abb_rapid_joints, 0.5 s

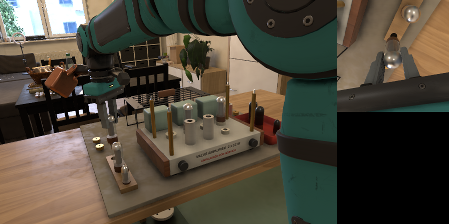R joints 14 7 93 0 80 -32, 710 -161 146, 0 0 -100, -32 95 0, 29. Camera 146 177 399, 65 -67 -35, -73 -68 -6
MoveAbsJ [13.9,7.0,93.0,-0.1,79.8,-32.3], vmax, fine, tool0;
g_MoveTo 28.8;

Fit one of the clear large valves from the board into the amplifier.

MoveAbsJ [18.7,5.1,82.7,-0.1,92.0,-37.1], vmax, fine, tool0;
g_MoveTo 21.3;
